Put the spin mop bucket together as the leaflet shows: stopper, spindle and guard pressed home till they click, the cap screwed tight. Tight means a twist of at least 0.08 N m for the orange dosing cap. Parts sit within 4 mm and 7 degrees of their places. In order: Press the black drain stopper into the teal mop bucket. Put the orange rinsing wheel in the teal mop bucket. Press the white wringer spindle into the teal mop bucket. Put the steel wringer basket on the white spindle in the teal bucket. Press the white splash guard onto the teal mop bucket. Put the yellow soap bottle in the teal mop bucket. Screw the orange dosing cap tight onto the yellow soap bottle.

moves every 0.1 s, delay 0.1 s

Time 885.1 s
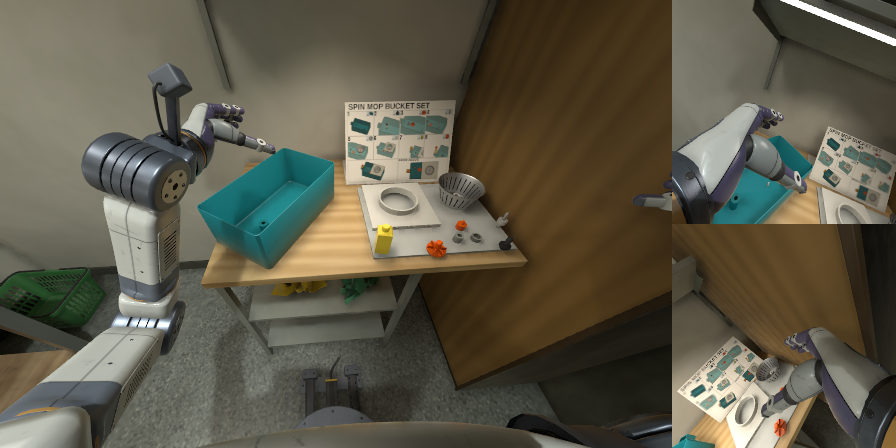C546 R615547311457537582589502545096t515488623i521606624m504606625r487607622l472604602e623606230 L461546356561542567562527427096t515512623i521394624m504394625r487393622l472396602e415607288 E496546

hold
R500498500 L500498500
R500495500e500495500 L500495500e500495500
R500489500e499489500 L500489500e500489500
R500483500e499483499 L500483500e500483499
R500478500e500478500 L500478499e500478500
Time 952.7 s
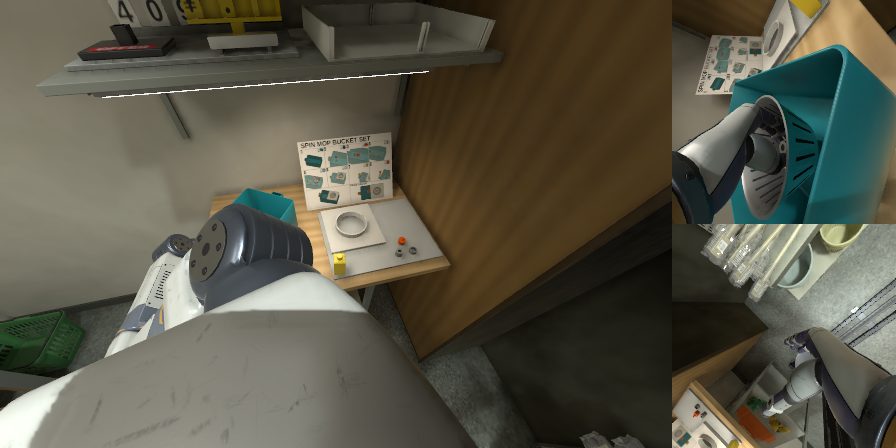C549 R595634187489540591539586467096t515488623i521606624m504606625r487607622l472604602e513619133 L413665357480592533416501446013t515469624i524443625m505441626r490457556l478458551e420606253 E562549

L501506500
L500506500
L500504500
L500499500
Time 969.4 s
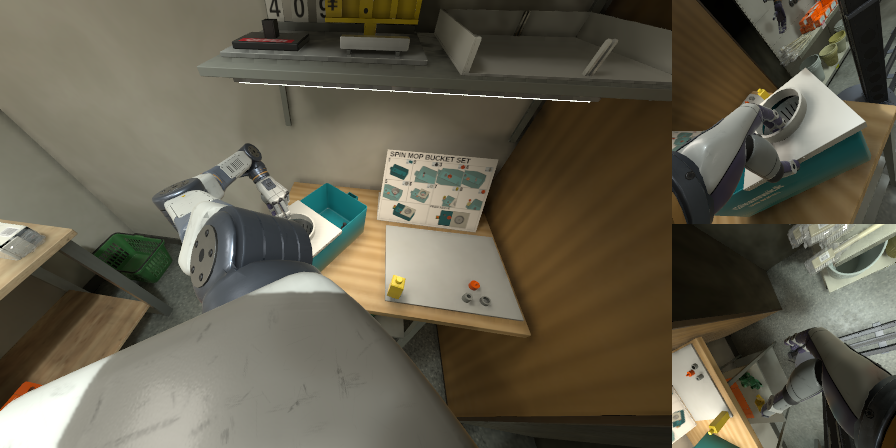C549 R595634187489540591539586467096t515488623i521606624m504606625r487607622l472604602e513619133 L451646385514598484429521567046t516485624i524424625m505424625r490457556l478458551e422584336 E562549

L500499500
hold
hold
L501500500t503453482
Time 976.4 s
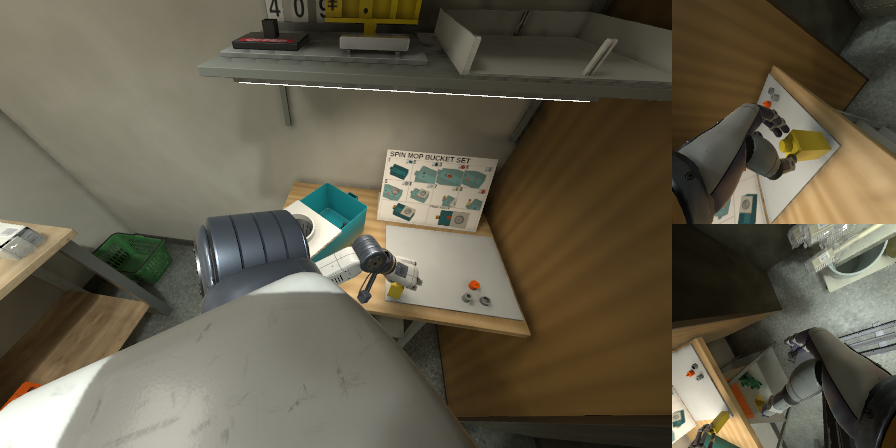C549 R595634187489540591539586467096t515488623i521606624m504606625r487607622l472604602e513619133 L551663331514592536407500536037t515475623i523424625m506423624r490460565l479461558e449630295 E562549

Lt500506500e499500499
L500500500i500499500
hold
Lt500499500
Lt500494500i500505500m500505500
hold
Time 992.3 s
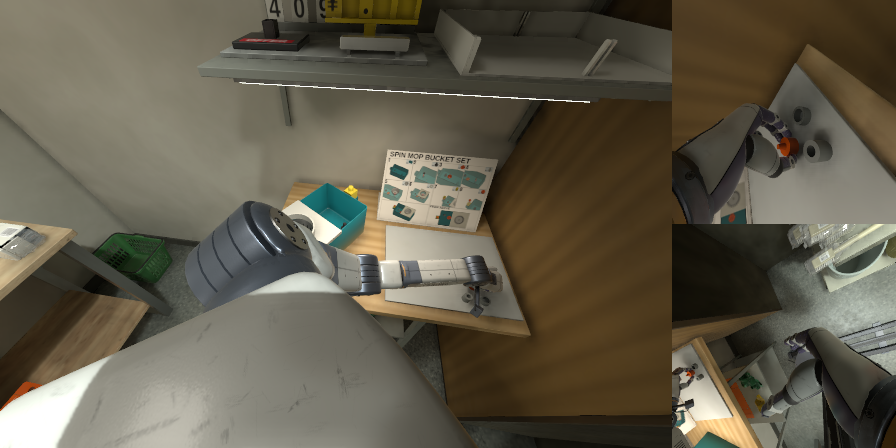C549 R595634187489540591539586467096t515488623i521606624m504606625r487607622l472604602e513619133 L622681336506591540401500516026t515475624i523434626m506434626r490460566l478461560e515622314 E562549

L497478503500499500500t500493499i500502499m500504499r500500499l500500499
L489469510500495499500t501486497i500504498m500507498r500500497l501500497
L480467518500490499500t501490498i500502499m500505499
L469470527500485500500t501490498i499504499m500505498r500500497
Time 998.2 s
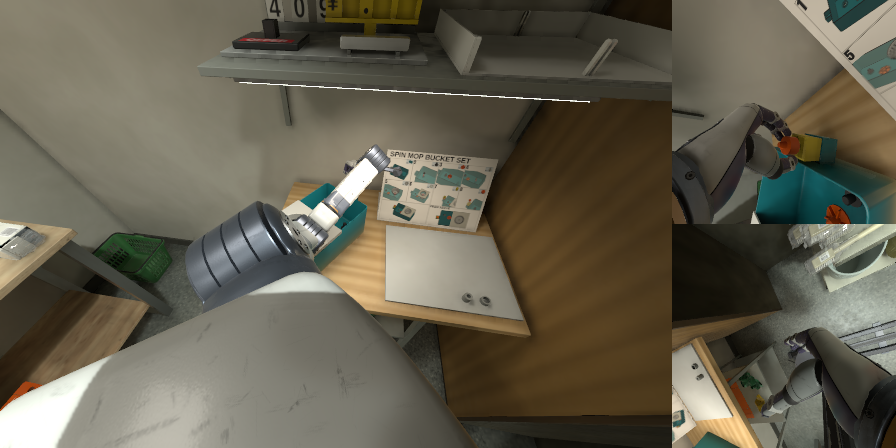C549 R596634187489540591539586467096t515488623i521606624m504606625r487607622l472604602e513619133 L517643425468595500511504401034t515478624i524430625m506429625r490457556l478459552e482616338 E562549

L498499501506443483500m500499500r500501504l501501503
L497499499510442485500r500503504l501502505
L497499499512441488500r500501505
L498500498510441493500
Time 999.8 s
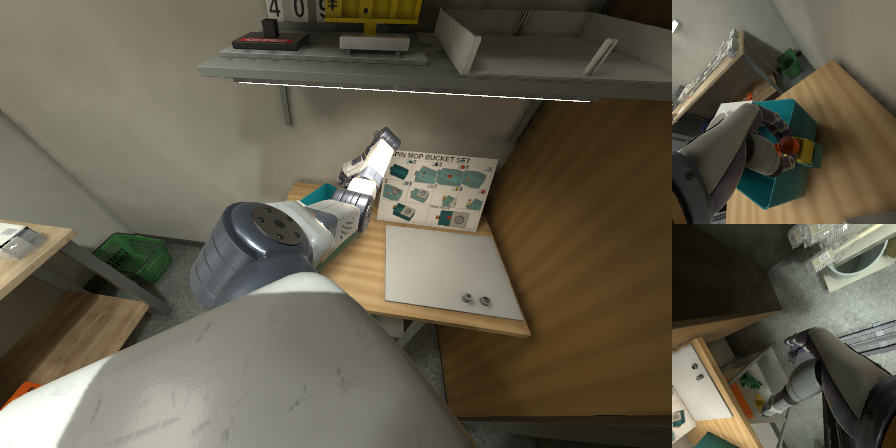C549 R595634187489540591539586467096t515488623i521606624m504606625r487607622l472604602e513619133 L517643425500600500600500493025t515474624i524434626m506434626r490460566l478461560e511598346 E562549

L500500500500506500500i500499500m500506500
L500500500500518500500t501493499i499504499m500502499l501500499
L500501500500532500500t501484496i499507498m500504497r500500497l501500497e476534482
L500501500500546499500
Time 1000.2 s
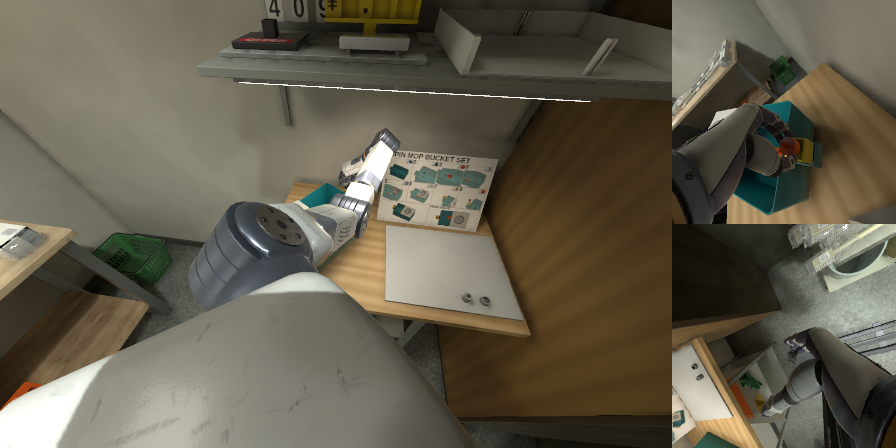C549 R595634187489540591539586467096t515488623i521606624m504606625r487607622l472604602e513619133 L517642425500600500598500478023t516474625i524435625m506437626r490460566l479461559e509602344 E562549

L500501500500554499500t500487497r500500497l501500497
L500501499500558500500t500487497i499508498m500505498r500500497l501500497
L500500500500558500500t501485496m499506498
L499500500500558500500t501483495i498509497m499507497r500500497l500500498e444514489
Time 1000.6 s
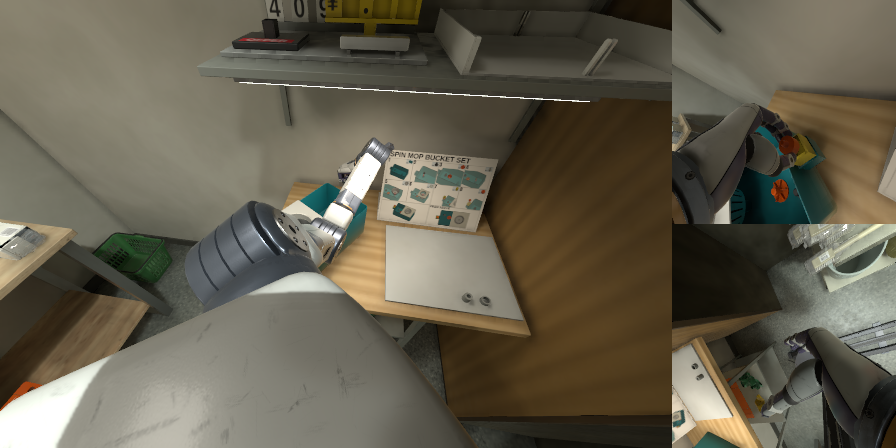C549 R595634187489540591539586467096t515488623i521606624m504606625r487607622l472604602e513619133 L517643425499600500559500419021t515472624i524435625m507437625r490460561l479461555e494616336 E562549

L499501500500558499500r500500497l500500498
L499501500500558499500l500500498
L499500500500558499500r500499498l500499498
L499500501499558499500
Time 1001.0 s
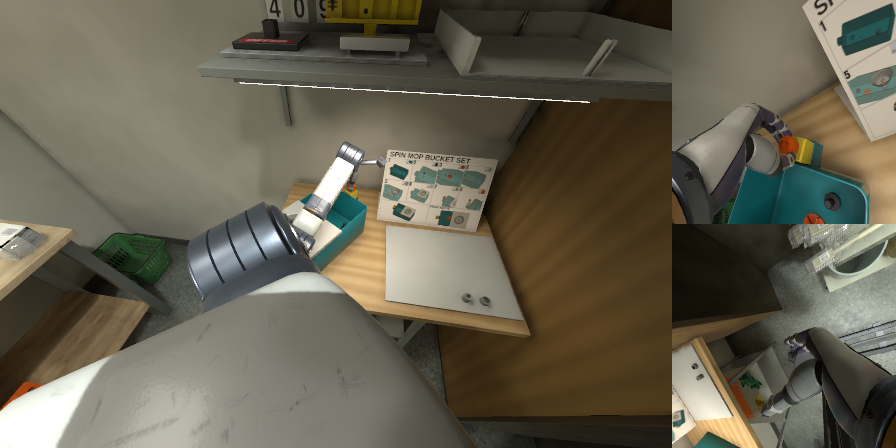C549 R596634187489540591539586467096t515488623i521606624m504606625r487607622l472604602e513619133 L517643425499600500486500401021t515472624i523435625m506437625r490460558l479461553e473619333 E562549

L500500501499558499500
L499501502499557499500i499510497m500506498r499499499l500499499
L499501501499557498500e495472527
L499500501499557498500
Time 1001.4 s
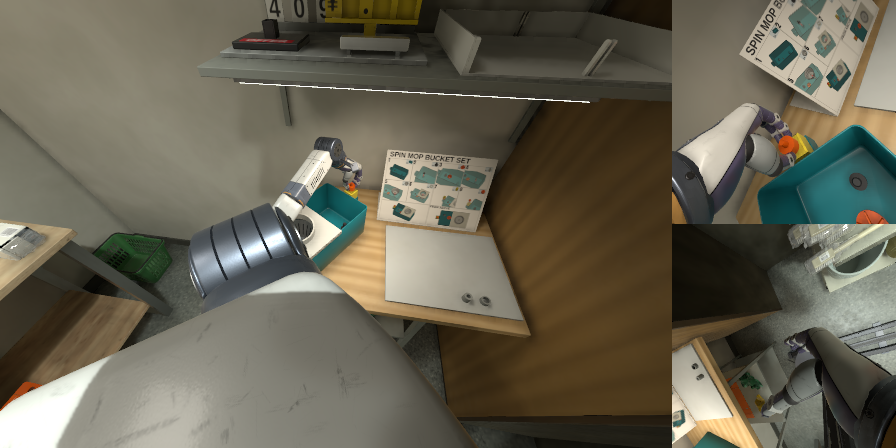C549 R595634187489540591539586467096t515488623i521606624m504606625r487607622l472604602e513619133 L517643425499600501420499440021t515472624i524435625m506437625r490459557l479459552e460611340 E562549

L500500501499555499500r500499499l500499499
L499500501499551499500
L499500501499545500500
L499500500500530499500
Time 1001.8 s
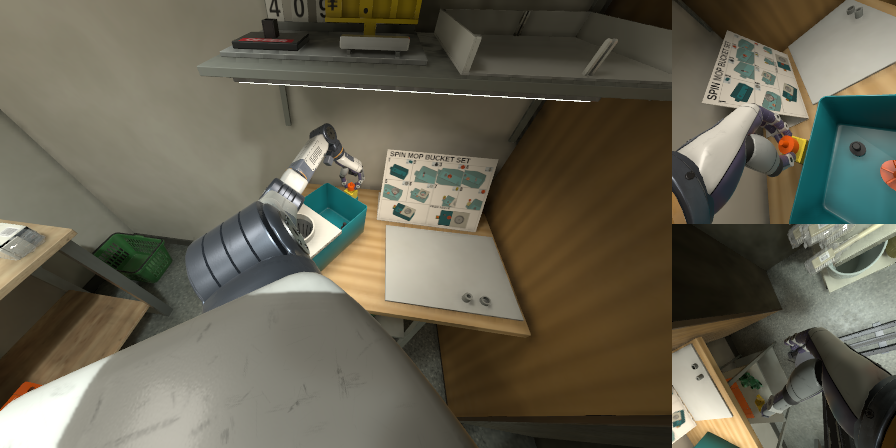C549 R595634187489540591539586467096t515488623i521606624m504606625r487607622l472604602e513619133 L517643425500600500400500507021t515472624i524435625m506437625r490458556l478458551e466598352 E562549

hold
L499500500500503500500
hold
hold
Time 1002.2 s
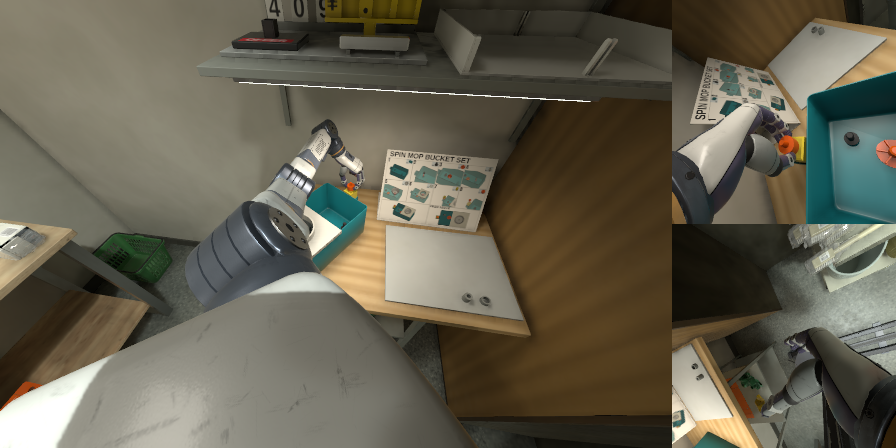C549 R595634187489540591539586467096t515488623i521606624m504606625r487607622l472604602e513619133 L517643425500600500404500526021t515472624i524435625m506437625r490458556l478458551e474591357 E562549

hold
L500499500t500491498i499505499m500504499
Lt500499500i500501500m500501500
Lt500502500i500498500m500498500
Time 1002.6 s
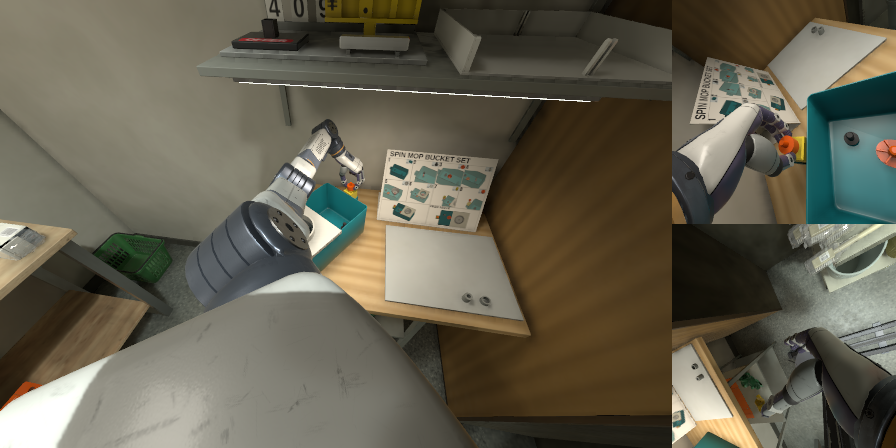C549 R595634187489540591539586467096t515488623i521606624m504606625r487607622l472604602e513619133 L517643425500600500404500526022t515472624i524435625m506437625r490458556l478458551e474590357 E562549

L500500500500497500500t500504500i500496500m500496500
L501501500500483500500t500506500i500493500m500492500r500501502l500501501
L501501500500468500500t500506500i500494500m500492500r500501504l500502504
L499501499500457500500t500503500l501502506e466536471
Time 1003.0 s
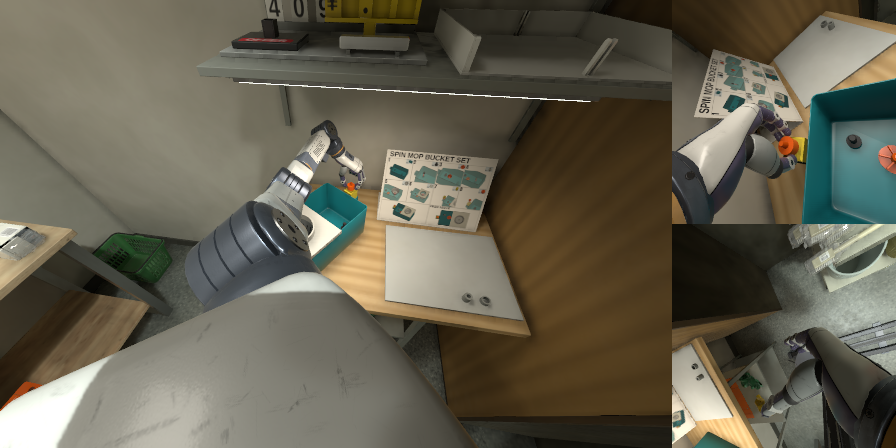C549 R595634187489540591539586467096t515488623i521606624m504606625r487607622l472604602e513619133 L517643425500600500401500513033t515477624i524429625m506431625r490459557l478459551e471593356 E562549

L499499500501451500500i500499500r500501506l500500504
L500500499500447500500l500500502
L501499499500445500500r500501504l500500502e488529471
L502500500500445500500r500500502
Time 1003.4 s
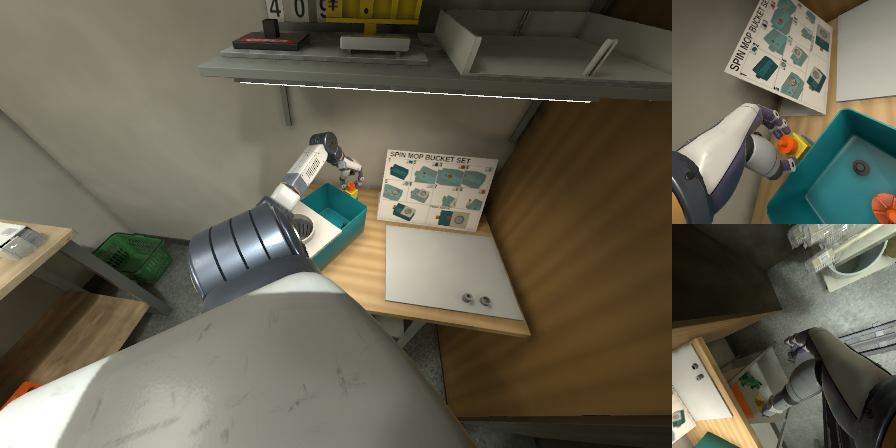C549 R596634187489540591539586467096t515488623i521606624m504606625r487607622l472604602e513619133 L517643425500600500414500449038t514479624i524427625m506427625r490460563l478460556e460606345 E562549

L502500500501445500500r500500502
L501500500500446500500l501500501
L501500500500445500500l501500501
L502500501500445501500
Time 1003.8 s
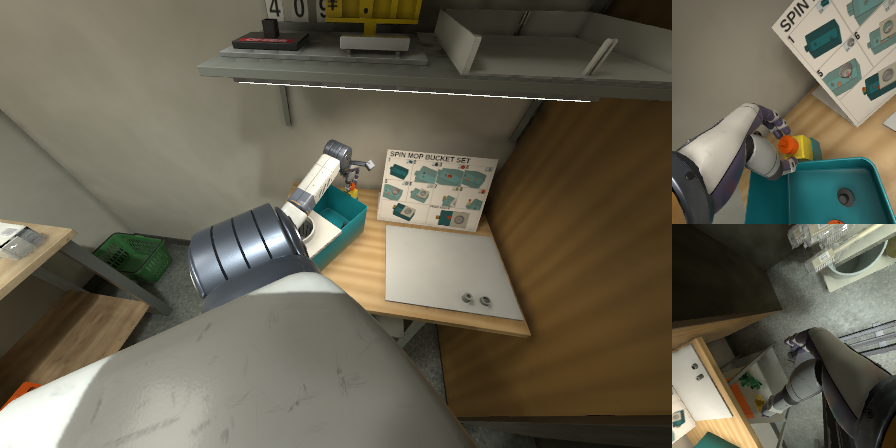C549 R595634187489540591539586467096t515488623i521606624m504606625r487607622l472604602e513619133 L517643425501600500470500405038t514479624i524427625m506427625r490460565l479460558e462615336 E562549

L502500500500445501500l500501501
L502500500499445501500
L502501500499445501500
L502500500499445501500
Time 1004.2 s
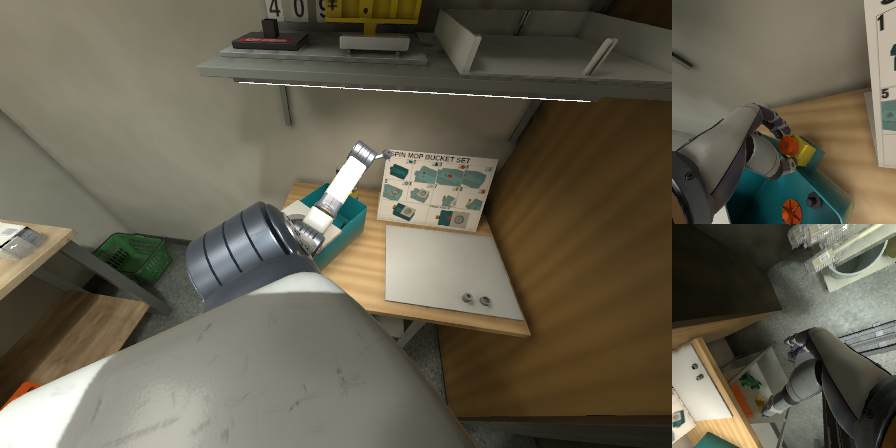C549 R595634187489540591539586467096t515488623i521606624m504606625r487607622l472604602e513619133 L517643425501600500542500409038t514479624i524427625m506427625r490460566l479461559e479618335 E562549

L501500500499445501500
L501499500499444501500
L502500499499445501500
L502499498499457501500
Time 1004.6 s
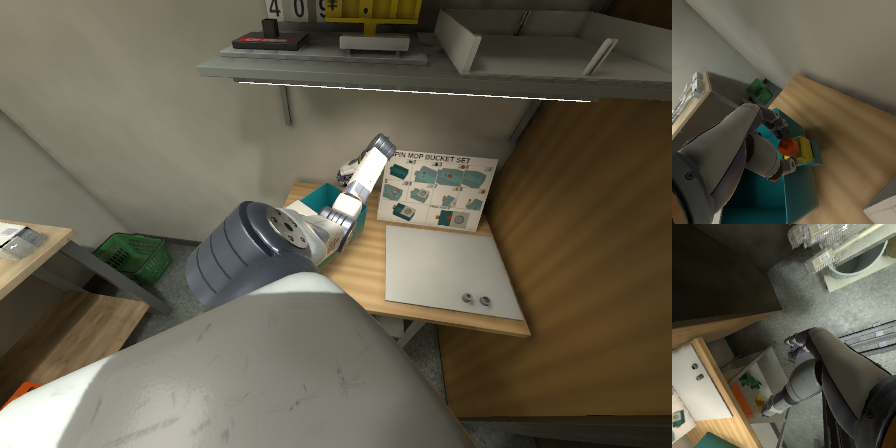C549 R595634187489540591539586467096t515488623i521606624m504606625r487607622l472604602e513619133 L517643425501600501592499462037t514479624i524427625m506427625r490460566l479461559e500610340 E562549

L501498499499476501500
hold
hold
L500500499
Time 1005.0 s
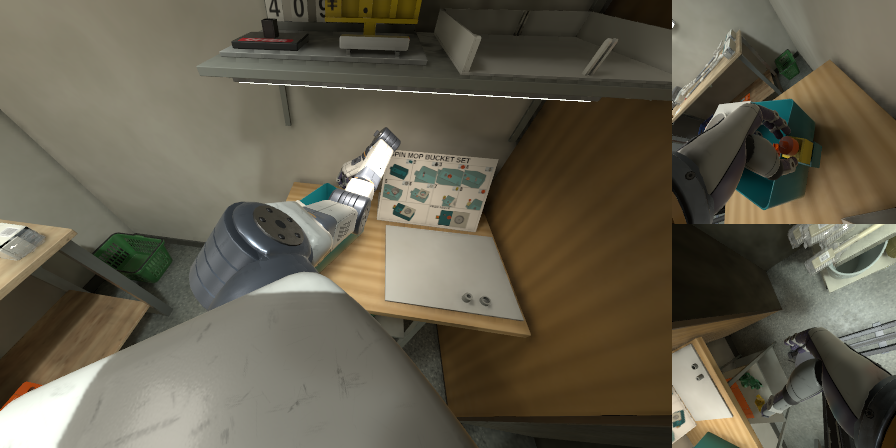C549 R595634187489540591539586467096t515488623i521606624m504606625r487607622l472604602e513619133 L517643425500600500600500491037t514479624i524427625m506427625r490460566l479461559e509599346 E562549

Lt501495500i500505500m501505500
hold
Lt500495500i500505500
Lt500496500i500505500m500505500
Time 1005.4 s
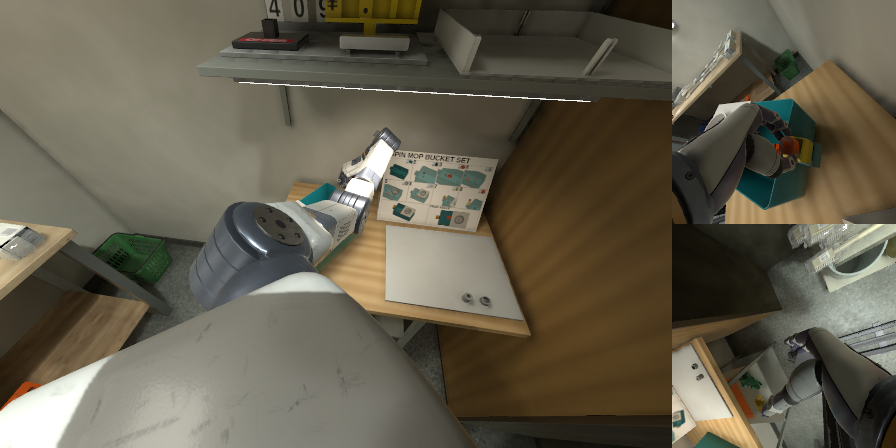C549 R595634187489540591539586467096t515488623i521606624m504606625r487607622l472604602e513619133 L517643425500600500600500491029t515475624i524431625m507431625r490460566l479461559e509599346 E562549

Lt500496500i500505500m500505500
Lt500501500i500501500m500505500
L500500500500501500500t500497499i499502499m500501499
L500500500500511500500t501489497i499505498m499503498r500500498l500500499
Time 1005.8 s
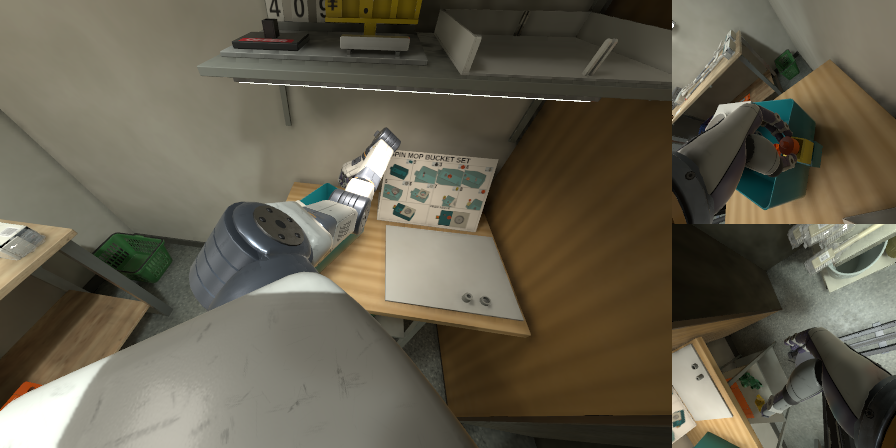C549 R595634187489540591539586467096t515488623i521606624m504606625r487607622l472604602e513619133 L517643425500600500600500491026t515475625i524434626m507435626r490460566l479461559e509599346 E562549

L500501500500524500500t501483496i499508498m499505498r500500497l501500497
L500501500500540500500t501487497i499506499m500504499
L500500500500551500500r500500497l501499497
L500500500500557500500t501488497i499508498m500505498r500500497e449533481
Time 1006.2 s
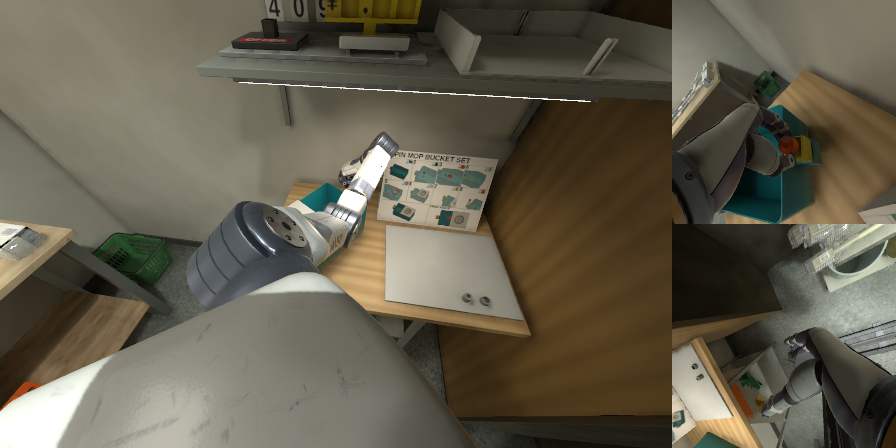C549 R595634187489540591539586467096t515488623i521606624m504606625r487607622l472604602e513619133 L517643425500600500589500454023t515472624i524434626m506434625r490460563l479461557e503607341 E562549

L500501500500557500500t501486496m500506497l501499498
L499501500500558500500t501484495i499509497m500507497r500500497l500500498
L499501499500558500500l500500498
L499501500500559499500r500499497l500500498
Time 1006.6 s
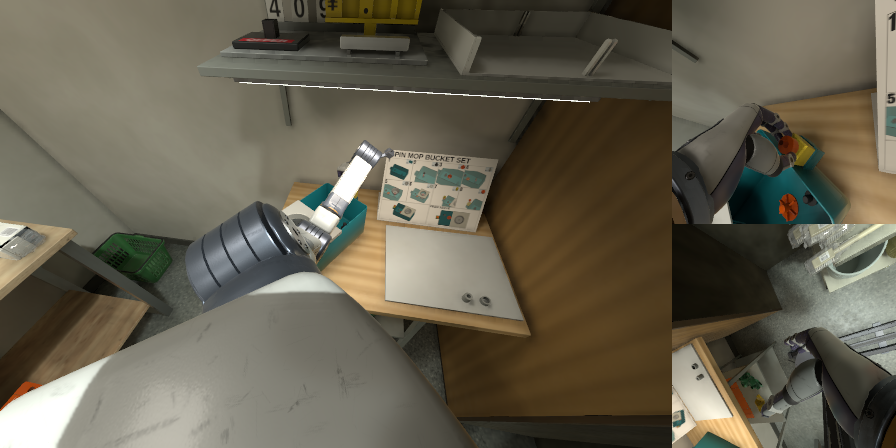C549 R595634187489540591539586467096t515488623i521606624m504606625r487607622l472604602e513619133 L517643425499600499532500405022t515472624i524435625m506435624r490460560l479460554e484618335 E562549

L500500500500559499500l500499498
L499500500500558499500
L499501501499557499500r499499499
L499501501499557499500
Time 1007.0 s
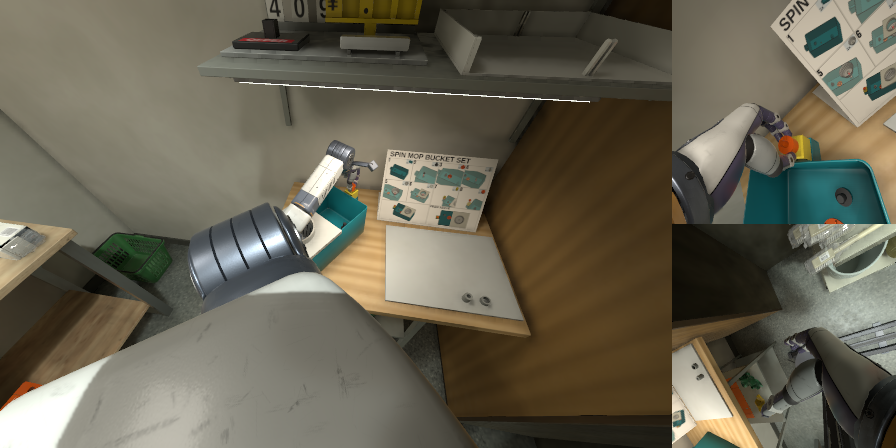C549 R596634187489540591539586467096t515488623i521606624m504606625r487607622l472604602e513619133 L517643424499600500455499411022t515472624i524435625m506435624r490459557l479459552e465616335 E562549

L499501501499557499500t500485496r500499499l500499499
L499501501499557499500
L499500501499557499500
L499500501499554498500r499498499
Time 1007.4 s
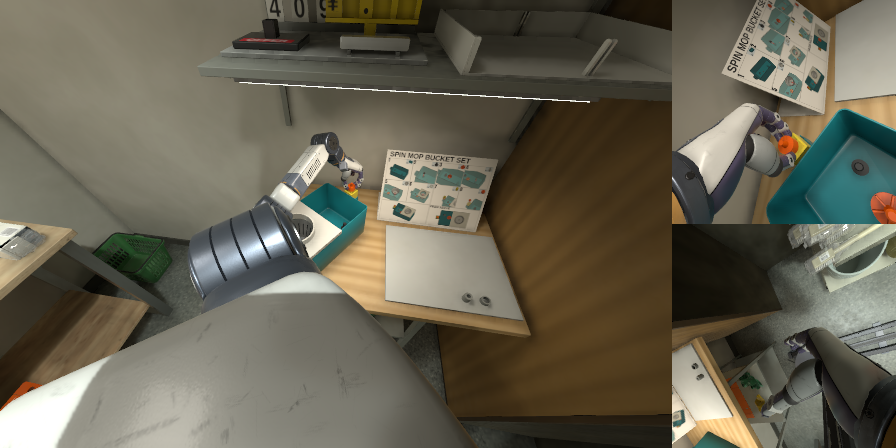C549 R596634187489540591539586467096t515488623i521606624m504606625r487607622l472604602e513619134 L517643424498600500406498467022t515472624i524435625m506435624r490458556l478458551e459605345 E562549

L500501501499550499500
L500500501500538499500
L500500500500520499500
L500500499500506500500
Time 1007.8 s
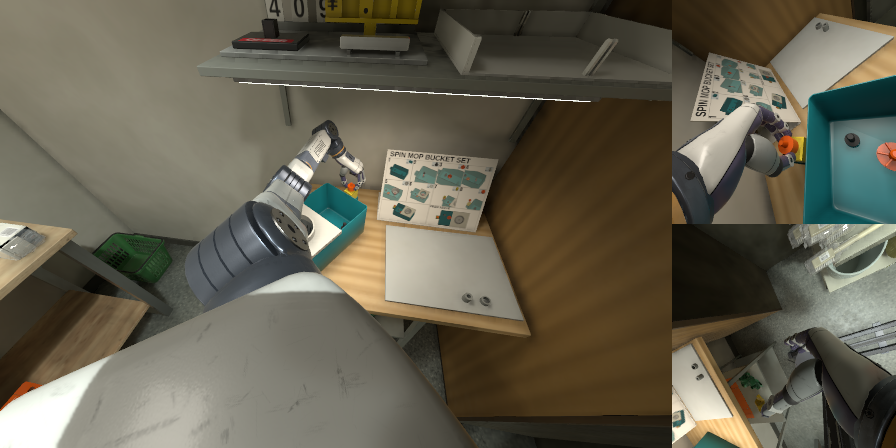C549 R595634187489540591539586467096t515488623i521606624m504606625r487607622l472604602e513619133 L517643424500600500403500526022t515472624i524435625m506435624r490457556l478458551e471592356 E562549

Lt501487496i499507498m500505498
L500500500500500500500t502485496i499508498m500506498
hold
hold
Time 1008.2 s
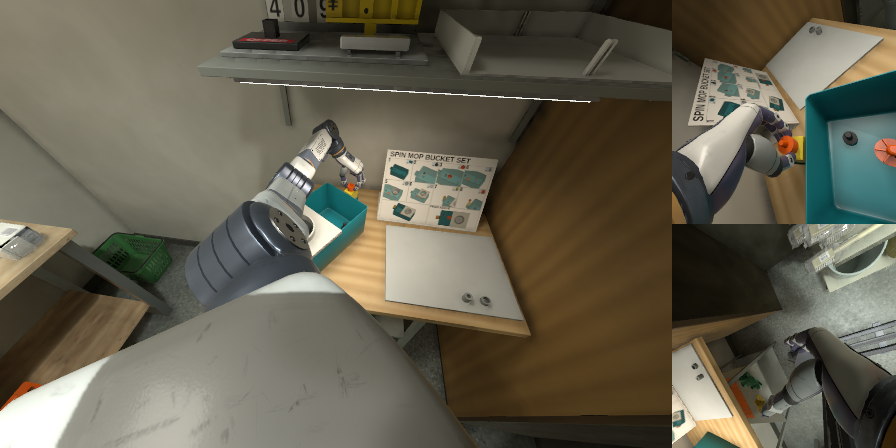C549 R596634187489540591539586467096t515488623i521606624m504606625r487607622l472604602e513619133 L517643424500600500404500528022t515472624i524435625m507435625r489457556l478458551e473590358 E562549

L500500500t501485496
hold
Lt500492498i499504499m500503499
L500499500t501500500i500501500m500501500
Lt500502500i500498500m500498500
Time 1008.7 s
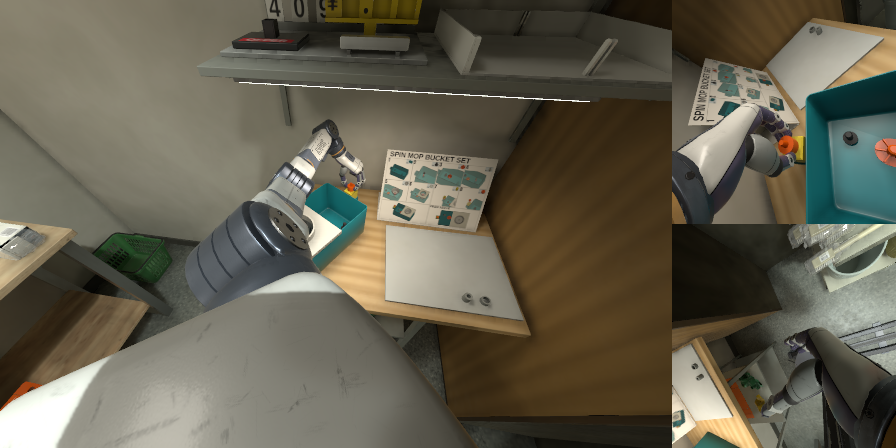C549 R595634187489540591539586467096t515488623i521606624m504606625r487607622l472604602e513619133 L517643424500600500404500527022t515472624i524435625m507435625r489457556l478458551e473590358 E562549

Lt500504500i500496500m500496500
L501501500500491500500t500505500i500493500m500493500r500501502l500501501
L501501500500475500500t500505500m500494500r501504504l501503503e479527482
L499501499500460500500t500503500r500501505l500501504
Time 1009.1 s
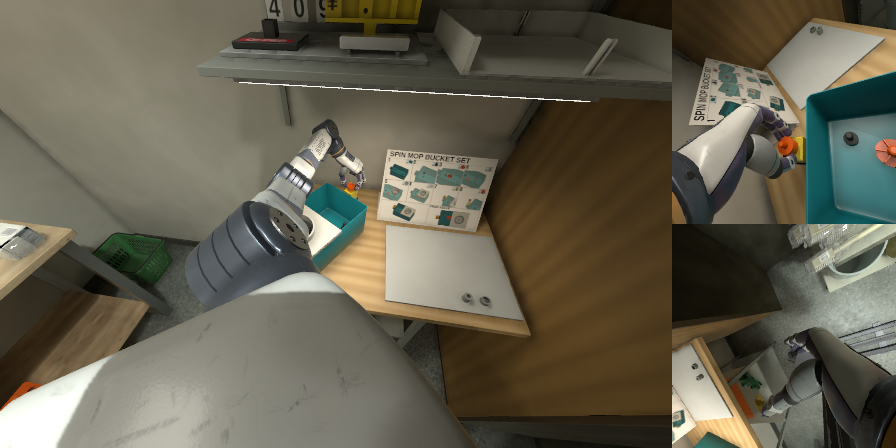C549 R595634187489540591539586467096t515488623i521606624m504606625r487607622l472604602e513619133 L517643425500600500403500524031t515476624i524430625m507431625r490457556l478458551e472591357 E562549

L498500500500451500500r500501503l500501503
L499499500500448500500r500499505l501500506e474533468
L501500500500446500500
L501500500501445500500
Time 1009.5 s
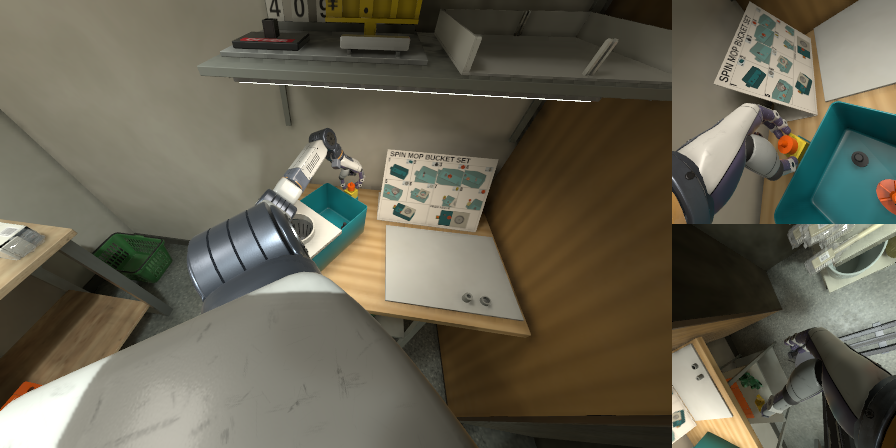C549 R596634187489540591539586467096t515488623i521606624m504606625r487607622l472604602e513619133 L517643425499600500406499466037t515479624i524427625m507427625r490459561l478461556e461604346 E562549

L501500500501445500500r500500502l500500501e507525476
L501500500501445500500
L502501500500446500500r500501501
L502500500500446500500r500501501
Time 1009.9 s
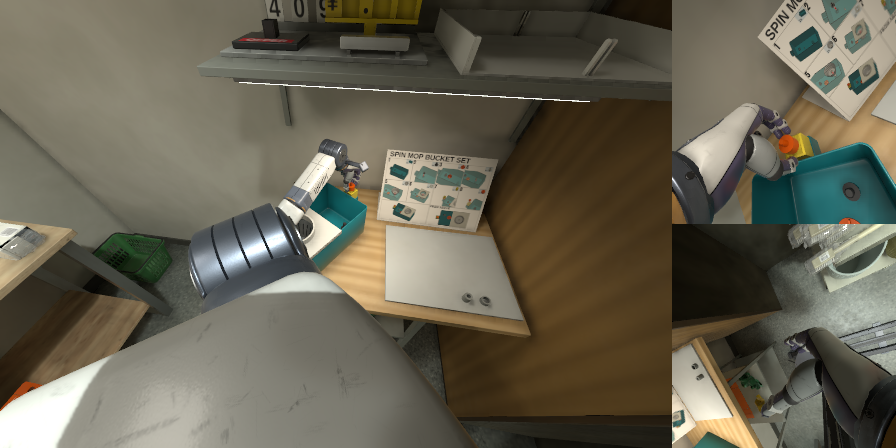C549 R596634187489540591539586467096t515488623i521606624m504606625r487607622l472604602e513619133 L516643424500600500454500411038t515479624i524427625m507427625r490459565l479461559e462615336 E562549

L502501500500445500500
L502500500500445501500
L502500500499445501500
L502500500499445501500
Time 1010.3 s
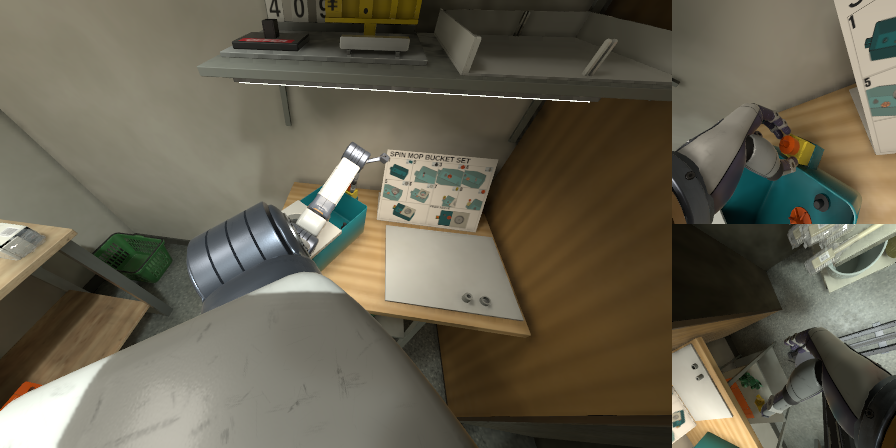C549 R595634187489540591539586467096t515488623i521606624m504606625r487607622l472604602e513619133 L516643425501600500525500403038t515479624i524427625m507427625r490460566l479461559e478619334 E562549

L501500500499444501500
L501500500499445502500
L502500500499445502500
L502499500499450501500
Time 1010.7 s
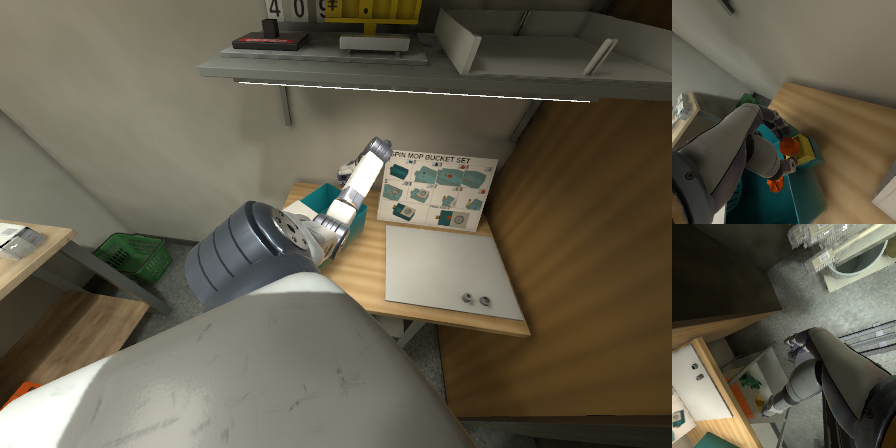C549 R595634187489540591539586467096t515488623i521606624m504606625r487607622l472604602e513619133 L516643425501600501578499438038t515479624i524427625m507427625r490460566l479461559e498612339 E562549

L502499499499467501500
hold
hold
hold
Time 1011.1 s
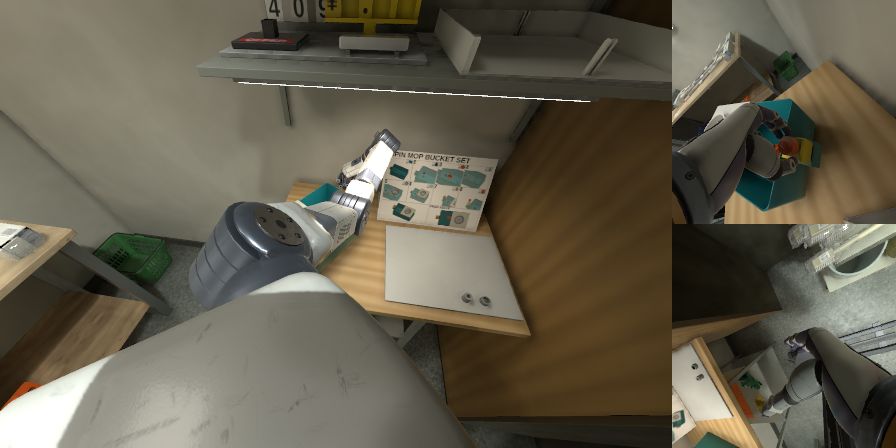C549 R595634187489540591539586467096t515488623i521606624m504606625r487607622l472604602e513619133 L517643425500600500599500489038t515479624i524427625m507427625r490460566l479461559e509600345 E562549

Li499502500
Lt500496500i499506500m500504500
hold
Li500505500m500504501
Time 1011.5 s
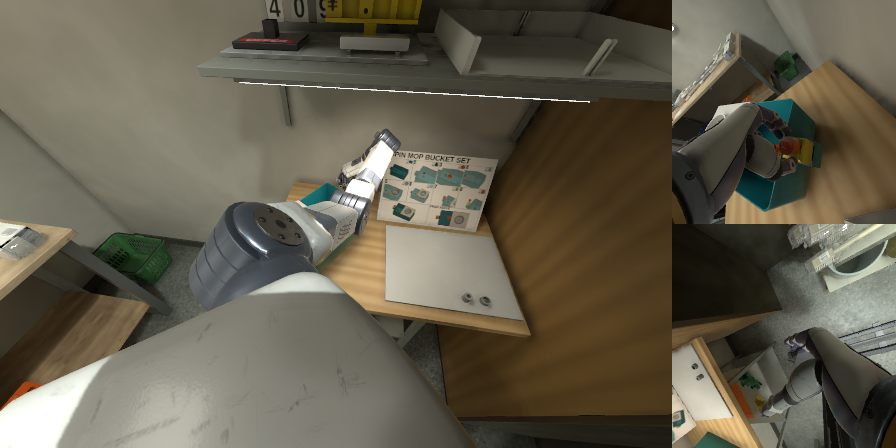C549 R595634187489540591539586467096t515488623i521606624m504606625r487607622l472604602e513619133 L517643425500600500599500489035t515479624i524429626m507428625r490460566l479461559e509600345 E562549

Lt500497501i500505500m500504501
Lt500497500i500505500m500505500
Lt500496500i500506500m500506500
L500500500500507500500t500501500i500501500m500506500
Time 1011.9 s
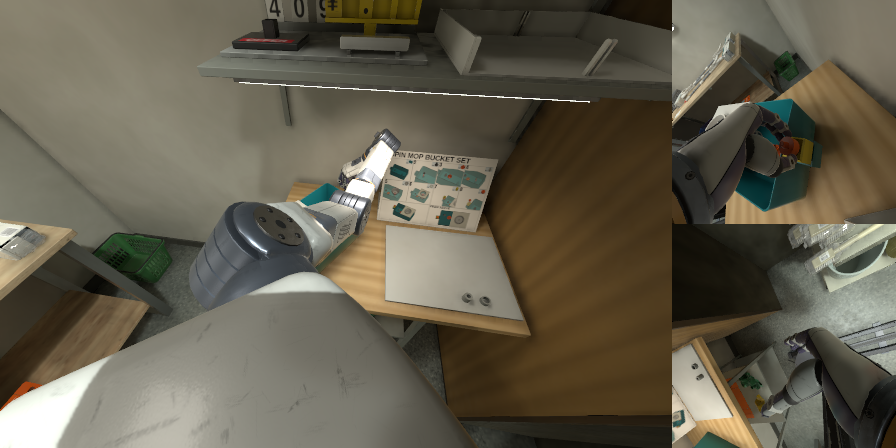C549 R595634187489540591539586467096t515488623i521606624m504606625r487607622l472604602e513619133 L517643425500600500599500489026t515475625i524435626m507433626r490460566l479461559e509600345 E562549

L500500500500519500500t500498499i500503499m500501499
L500501500500534500500t500491498i499505498m499502498r500500499
L500501500500547500500t501484496i499508497m499504497r500500497l500500497e460538479
L499501499500554500500i499507498l501500497
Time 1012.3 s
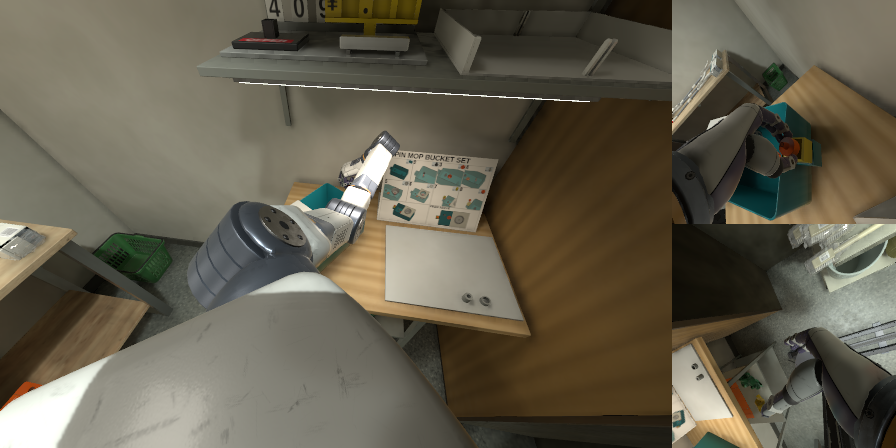C549 R595634187489540591539586467096t515488623i521606624m504606625r487607622l472604602e513619133 L517643425500600500594500467024t515475624i524437626m506436625r490460566l479461559e505607342 E562549

L499500499500557500500t501484496i499508498m500506498r500500497
L499500500500558499500t501483496i499509498m500507498r500500497l501499498
L500500500500559499500i498510497l500500498
L499500500500558499500r500500497l500500498e444502497
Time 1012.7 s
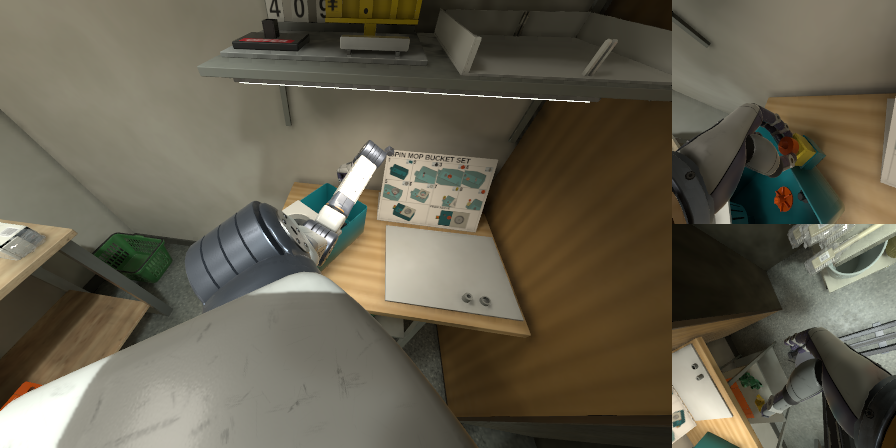C549 R595634187489540591539586467096t515488623i521606624m504606625r487607622l472604602e513619133 L517644425499600500547500412022t515473624i524436626m506436625r490460562l479460556e486618335 E562549

L499500500500558499500m500508497r500500497l500500498
L499500501500558499500
L499501501499557499500i499510497r500499497l500499498
L499501501499558499500
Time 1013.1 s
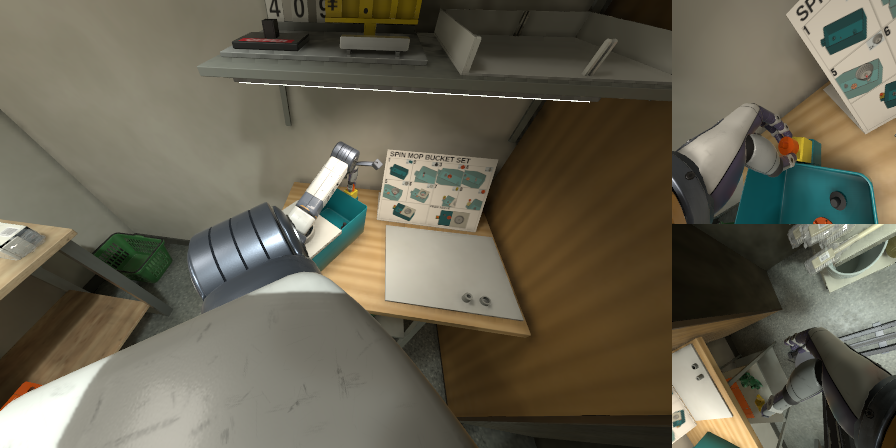C549 R595634187489540591539586467096t515488623i521606624m504606625r487607622l472604602e513619133 L517643424499600500471500404022t515473624i523437626m506436625r490460559l479460553e466617335 E562549

L499500501499557499500e487473523
L499500501499557499500t500483495r499499499l500499499
L499500501499558499500
L499500501499554499500
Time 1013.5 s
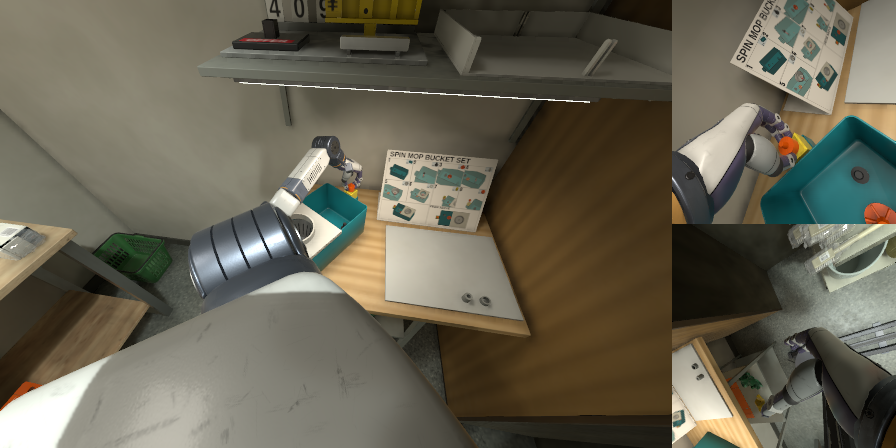C549 R595634187489540591539586467096t515488623i521606624m504606625r487607622l472604602e513619133 L517644424499600500412499453022t515473624i524437626m506436625r490459557l478459552e459607344 E562549

L499500501499547499500r500498499
L500500501499541499500
L499499500499529499500
hold
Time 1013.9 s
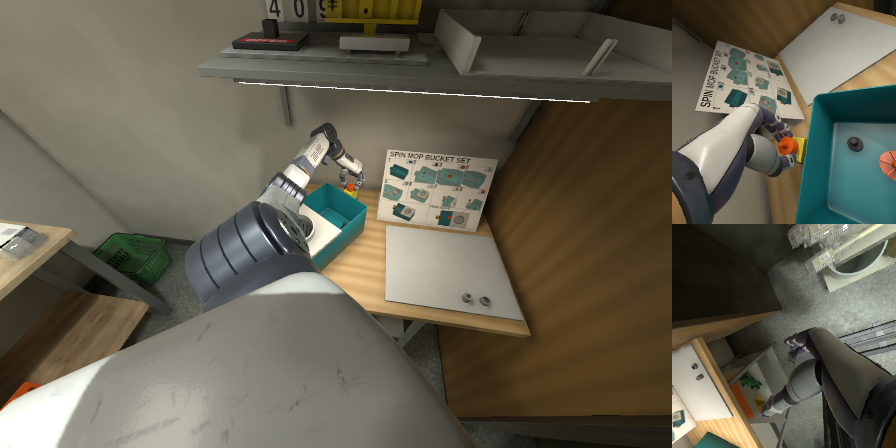C549 R595634187489540591539586467096t515488623i521606624m504606625r487607622l472604602e513619133 L517644425500600500401500517021t515473624i524437625m506436625r490457556l478458551e470593356 E562549

L499500500
hold
hold
L500499500t501490497i499506498m500504498
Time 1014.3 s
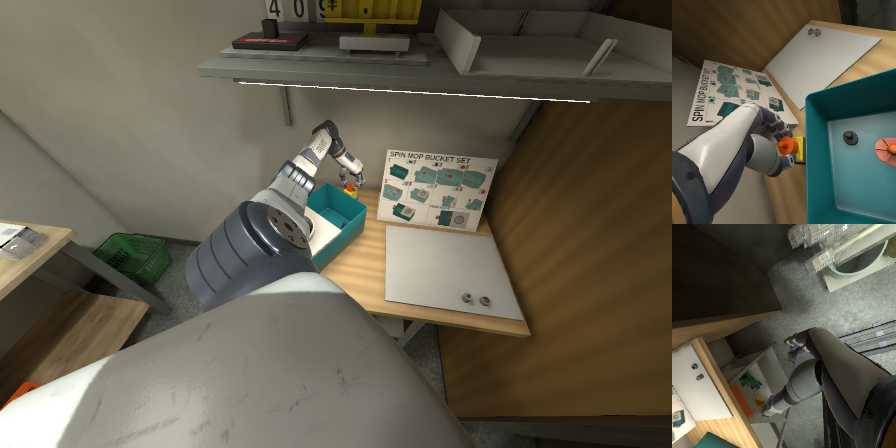C549 R595634187489540591539586467096t515488623i521606624m504606625r487607622l472604602e513619133 L517644425500600500404500529022t515473624i524437625m506436625r490457556l478458551e475589358 E562549

Lt500498500i500501500m500501500
Lt500502500i500498500m500498500
L500500500500498500500t500503500i500496500m500496500
L501501500501484500500t500507500i500490500m500492500r500501501l500501501e487523487
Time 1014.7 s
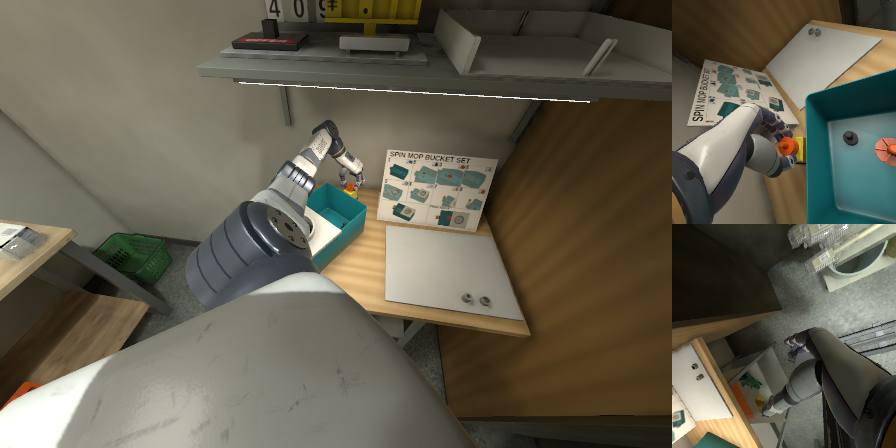C549 R595634187489540591539586467096t515488623i521606624m504606625r487607622l472604602e513619133 L517644425500600500404500529024t515475625i524436626m506435625r490457556l478458551e474589358 E562549

L501501500501469500500m500493500r500501502l500501504
L499501499500457500500t500503500i500495500r500502506l500501503
L499499500500451500500t501499500r500501504l501501505e471537467
L499500499500447500500r500501507l501501504
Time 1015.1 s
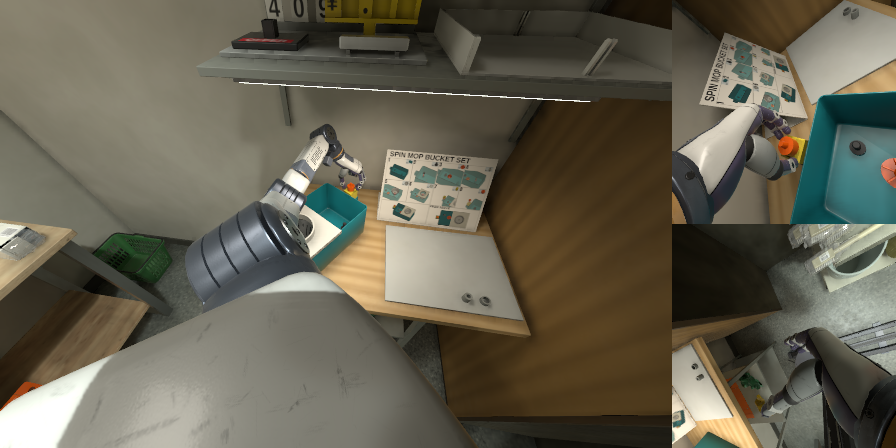C549 R595634187489540591539586467096t515488623i521606624m504606625r487607622l472604602e513619133 L517644425500600500400500495039t514481625i524427626m506427625r490458558l478460554e466600351 E562549

L500500500500446500500r500501505l501501504
L501500500500445500500r500501503e501528473
L502500500500445500500r500500502
L502500500500445500500r500500501l500500501
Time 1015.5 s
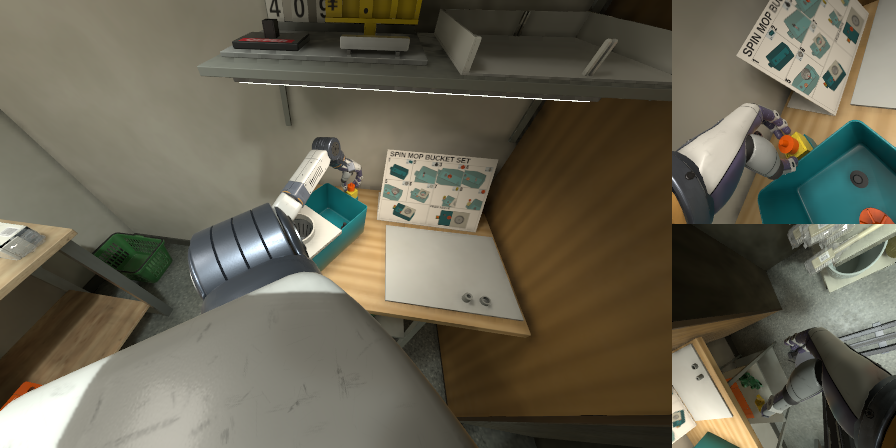C549 R595634187489540591539586467096t515488623i521606624m504606625r487607622l472604602e513619133 L516644425500600500428500430037t515479625i524427626m506427625r490460565l479461559e461612339 E562549

L502500500500445501500
L502500500500445501500
L502500500500445501500
L502500500500444501500
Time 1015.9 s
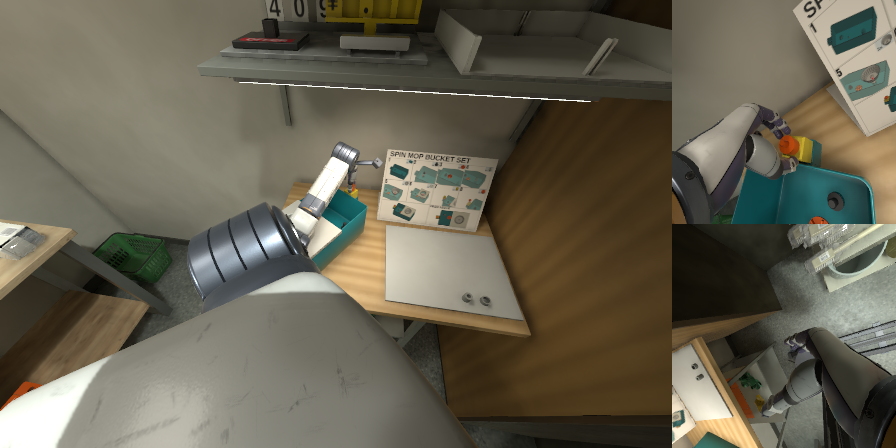C549 R595634187489540591539586467096t515488623i521606624m504606625r487607622l472604602e513619133 L517643425501600500494500400037t515479625i524427626m506427625r490460566l479461560e472619333 E562549

L502501500499445501500
L502500500499446501500
L502500500499446501500
L502499500499445501500
